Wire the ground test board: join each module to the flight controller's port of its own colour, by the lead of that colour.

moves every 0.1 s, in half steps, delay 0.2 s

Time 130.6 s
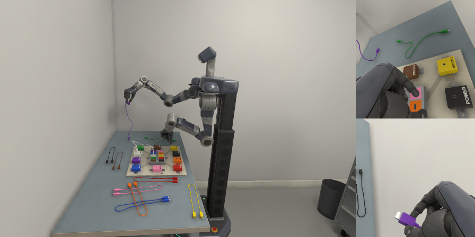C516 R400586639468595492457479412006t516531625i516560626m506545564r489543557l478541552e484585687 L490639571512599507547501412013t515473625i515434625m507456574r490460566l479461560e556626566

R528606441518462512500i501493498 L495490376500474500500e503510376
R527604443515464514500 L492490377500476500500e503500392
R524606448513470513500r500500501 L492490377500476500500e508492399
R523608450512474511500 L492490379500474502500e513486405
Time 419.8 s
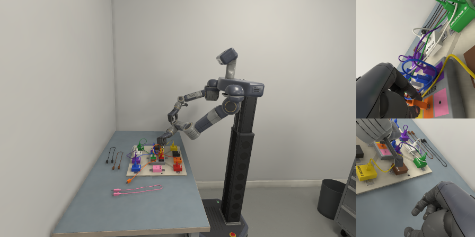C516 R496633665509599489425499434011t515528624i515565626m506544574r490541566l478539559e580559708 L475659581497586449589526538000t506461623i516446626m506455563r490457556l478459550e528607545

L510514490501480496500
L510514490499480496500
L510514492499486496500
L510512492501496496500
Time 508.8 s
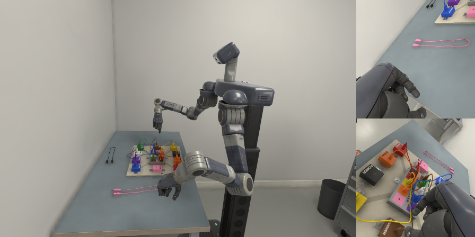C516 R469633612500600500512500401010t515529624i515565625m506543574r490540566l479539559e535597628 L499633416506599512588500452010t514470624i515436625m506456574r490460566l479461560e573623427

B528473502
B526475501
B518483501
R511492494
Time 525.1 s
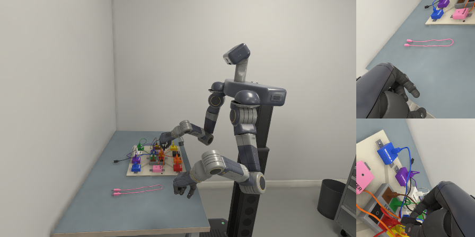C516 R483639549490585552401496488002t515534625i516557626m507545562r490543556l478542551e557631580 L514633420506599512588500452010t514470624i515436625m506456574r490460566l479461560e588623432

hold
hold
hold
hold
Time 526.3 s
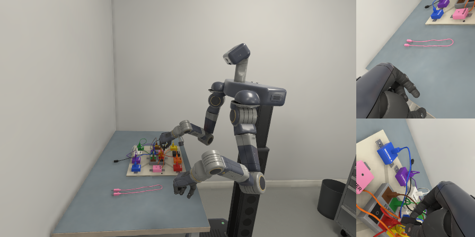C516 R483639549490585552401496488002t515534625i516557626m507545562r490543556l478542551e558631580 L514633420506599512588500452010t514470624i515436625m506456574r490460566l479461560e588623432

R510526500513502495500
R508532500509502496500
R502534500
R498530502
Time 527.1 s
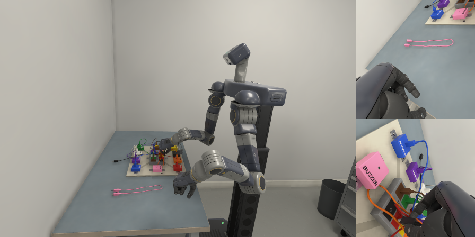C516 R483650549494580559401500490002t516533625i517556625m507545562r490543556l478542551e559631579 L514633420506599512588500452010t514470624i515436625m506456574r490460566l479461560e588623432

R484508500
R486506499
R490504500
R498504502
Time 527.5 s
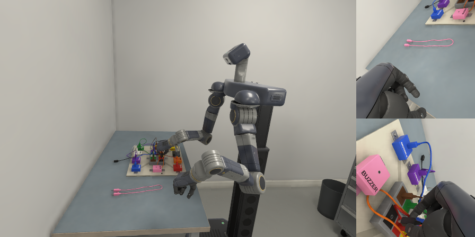C516 R479652548494580559401500490002t515534625i516557626m507545562r490543556l478542551e555630581 L514633420506599512588500452010t514470624i515436625m506456574r490460566l479461560e588623432

hold
R503500503
hold
hold
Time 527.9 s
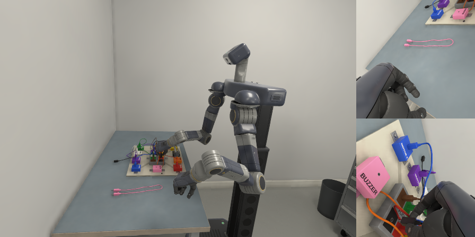C516 R478653548494580559401500490002t515534625i516557626m507545562r490543556l478542551e554630581 L514633420506599512588500452010t514470624i515436625m506456574r490460566l479461560e588623432

R506512501499498506500
R508520500500496510500
R506516499
R502508502
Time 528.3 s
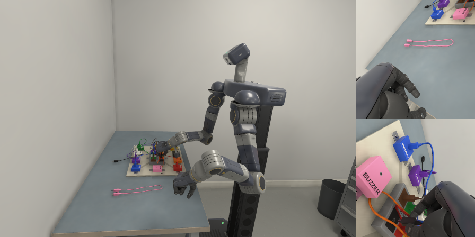C516 R479654548492580559401498489002t515534625i516557626m507545562r490543556l478542551e556631581 L514633420506599512588500452010t514470624i515436625m506456574r490460566l479461560e588623432

R497506505
R499508506
R502510502
R504510501
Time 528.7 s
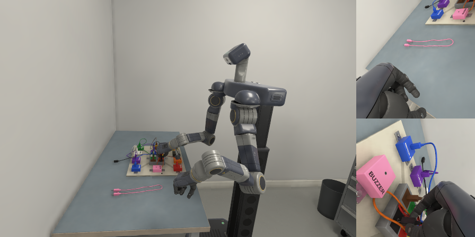C516 R479657548489580559401496488002t515534625i516557626m507545562r490543556l478542551e561631580 L514633420506599512588500452010t514470624i515436625m506456574r490460566l479461560e588623432

R504508501t501512497i501489496
R503506503t502514496i502487495
Rt502516495i503485494
Rt502517494i503483493
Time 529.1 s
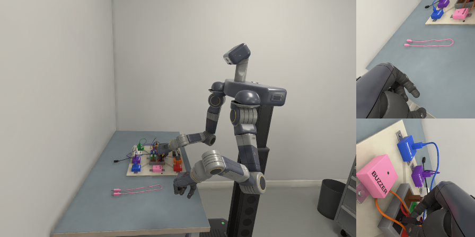C516 R479658548489580559401495488001t514535625i516557626m507545562r490543556l478542551e562631579 L514633420506599512588500452010t514470624i515436625m506456574r490460566l479461560e588623432

Rt503521493i504480492
R503510505t503521492
R503516505i501479491
R505512505i494481492
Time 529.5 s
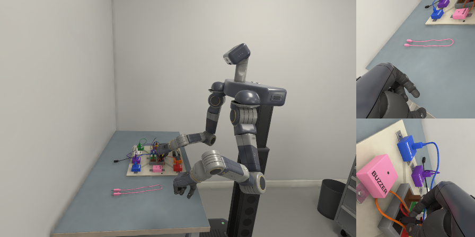C516 R479658548489580559401495488000t514536624i522557626m507545562r490543556l478542551e562631579 L514633420506599512588500452010t514470624i515436625m506456574r490460566l479461560e588623432

hold
hold
hold
Rt509519494i499479491
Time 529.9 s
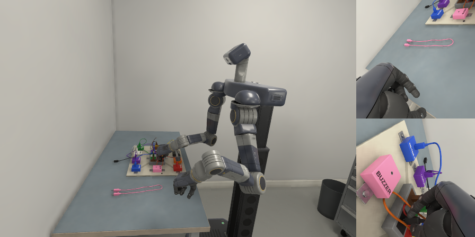C516 R479660548488580559401495487000t508538623i521556626m507545562r490543556l478542551e564632579 L514633420506599512588500452010t514470624i515436625m506456574r490460566l479461560e588623431

R502504509
hold
hold
hold
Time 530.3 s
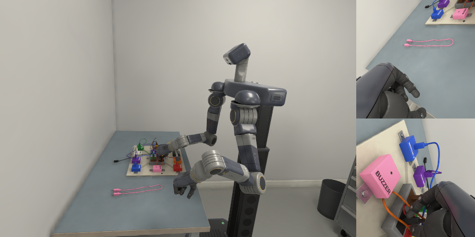C516 R479660548488580559401495488000t508538623i524555626m507545562r490543556l478542551e564632579 L514633420506599512588500452010t514470624i515436625m506456574r490460566l479461560e588623432

R503504503i495482492m500500501
R504502501t508510497i494490495m500499504r500499502l501499503
Rt507499500i491502499m500499509r500499505l501497504
Rt507493501i492507500m500500508r500497509l500498506
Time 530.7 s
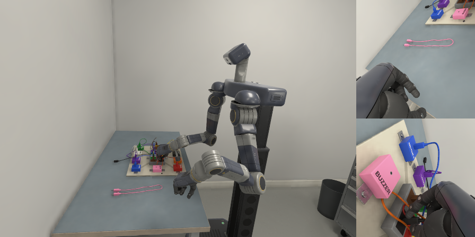C516 R479659548489580559401495488000t508538623i525555626m507545562r490543556l478542551e563632579 L514633420506599512588500452010t514470624i515436625m506456574r490460566l479461560e588623432

R501500504495492497500i495507500m500500506l500499504
R503496507489482495500t505496500m499500504
R504492509483470494500t503497500i498504499r500500502l500500502
R502490511479464493500t501499500
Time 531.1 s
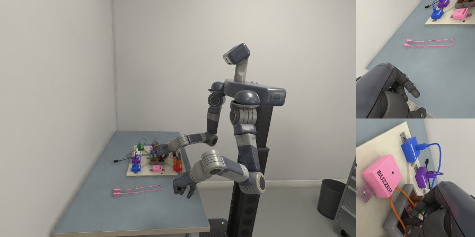C516 R479660548488582556401497483006t515531624i515562626m507544572r490540565l478540557e565632578 L514633420506599512588500452010t514470624i515436625m506456574r490460566l479461560e588623432

R499488512482468496500t499500500l500500502
R500492510486476497500t499502500l501499502
R501496506492486498500t499510497i501492498m500500498r500500498l501500500
Rt501516495i503484496m500500497r500500497l501500497
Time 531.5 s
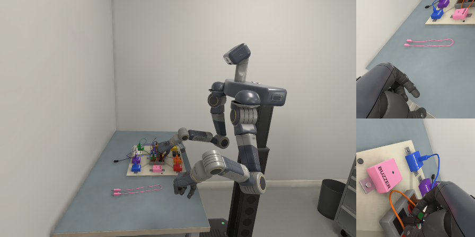C516 R479658549481589542407497463009t516530624i515564625m506544574r490540566l478540558e582631566 L514633420506599512588500452010t514470624i515436625m506456574r490460566l479461560e588623432

R502500502t501518494i503482494l501500497
Rm500500497r500500497l501500497
Rm500500497r500500497l501500498
Rt501513496i502488496m500500497l500500498
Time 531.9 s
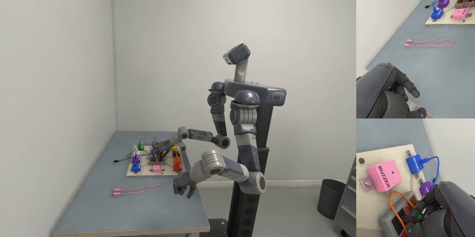C516 R479658550479590538410497457000t516536623i516558624m506544571r490540563l479539557e584630565 L514633420506599512588500452010t514470624i515436625m506456574r490460566l479461560e588623431

R502500500t501510497i501491497m500500497r500500497l500500498
Rt501507498i501494498m500500497l500500498
Rt500505499i500496499m500500497r500501497l500501498
Rt500503500i500498500m500500497
Rt500502500i500499500m500500499r499502499
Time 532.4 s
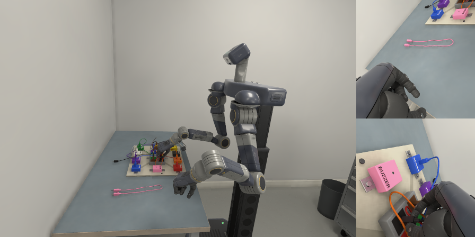C516 R479658549479590538409497458001t515535623i516559624m506544567r490540559l479539554e584630565 L514633420506599512588500452010t514470624i515436625m506456574r490460566l479461560e588623431

R502502502t500501500i500499500m500500501r499501501l500500501
Rt501510497i501491497m500500503r500500502l500500502
Rt502521492i503480492m500500502r500500502
Rt504532485i506470485m500501500r500501500l500501500
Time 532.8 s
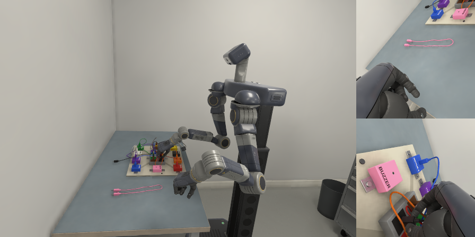C516 R479658549479590538410497458002t515535624i516560625m506544566r490542558l478540553e584630565 L514633420506599512588500452010t514470624i515436625m506456574r490460566l479461560e588623431

Ri506470485m500501498r500501498l500501498
Rt504531485m500500497
Rm500500497r500501497l500501498
Rt504532484i506470484
hold
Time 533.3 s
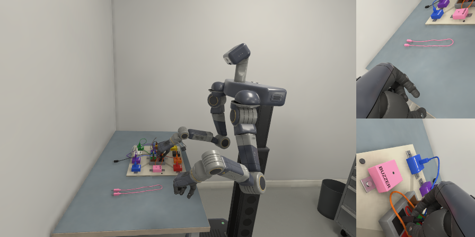C516 R479658549479590538409497458000t515537623i516558624m506545565r490542558l478541552e584630565 L514633420506599512588500452010t514470624i515436625m506456574r490460566l479461560e588623431

hold
R502506502499500504500
R503510503497500505500
R507516504497500505500
R507520504496500507500
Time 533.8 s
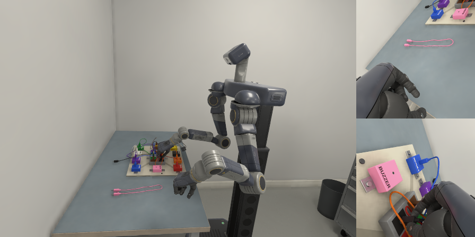C516 R479658549478590538410495458000t514537623i516558624m506545563r490543556l478542551e585630564 L514633420506599512588500452010t514470624i515436625m506456574r490460566l479461560e588623431

R507524504496500507500
R507524506497500505500
R507524506
hold
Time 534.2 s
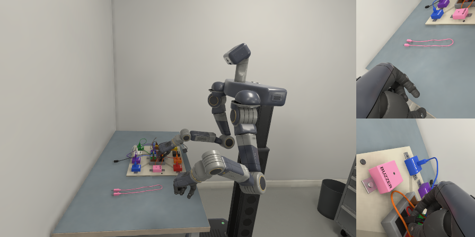C516 R479660549472589535410488458000t511538623i516558624m506545563r490543556l478542551e591628560 L514633420506599512588500452010t514470624i515436625m506456574r490460566l479461560e588623431

hold
hold
R500508500505500487500t508528487i506470485
R496498499507500479500t508526489i506472487
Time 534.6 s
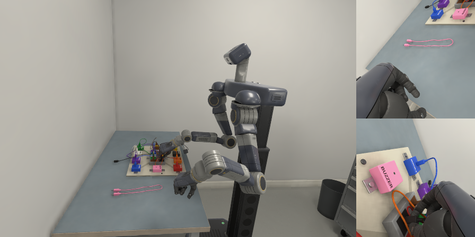C516 R480660549470589534410486458000t510539622i516559625m506545563r490543556l478542551e593627559 L514633420506599512588500452010t514470624i515436625m506456574r490460566l479461560e588623432

R498496500505500485500t507524490i505474488
R502496500t506524490i504476489
Rt506524490i505477490
Rt505523491i503478491
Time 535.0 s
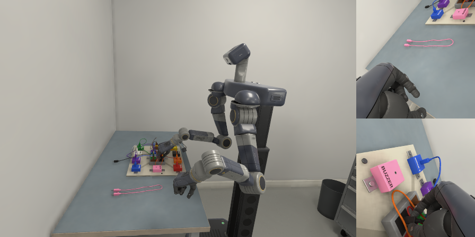C516 R479659549478590538410496458000t512537623i516558624m506545563r490543556l478542551e586630563 L514633421506599512588500452010t514470624i515436625m506456574r490460566l479461560e588623431

hold
hold
hold
hold
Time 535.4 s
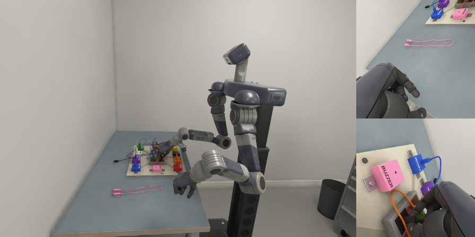C516 R479659549479590538409496458000t513537624i519559625m506545563r490543556l478542551e586630564 L514633420506599512588500452010t514470624i515436625m506456574r490460566l479461560e588623431

Rt503519493i499479491l500499500
Rt502508497i498488495m500499505r500499504l500499501
Rt501496500i498501499m500501507r500496506l501498504
Rt502492500i499507500m500499506r500498505l501498505
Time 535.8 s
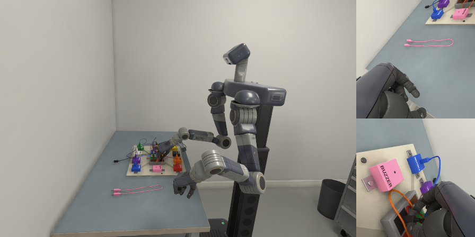C516 R479659550478590538409496458000t514537624i520559625m506545563r490543556l478542551e586630564 L514633420506599512588500452010t514470624i515436625m506456574r490460566l479461560e588623432

Rt502492500i498508500m500500502
Rt501493501i498507501m500498504r500500502
Rt500497501i499502501m500499504r500500502l500500502
Rt500500501r500500502
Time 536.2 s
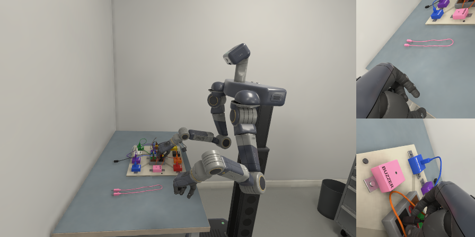C516 R480659549479590538410497458008t515530624i515564625m506544570r490540562l478539556e586630564 L514633420506599512588500452010t514470624i515436625m506456574r490460566l479461560e588623431

R502494500t500501500i500498500r500500502
R505482495m500501501r500500502l501500502
R510468492r500500502
R519458490e496500501
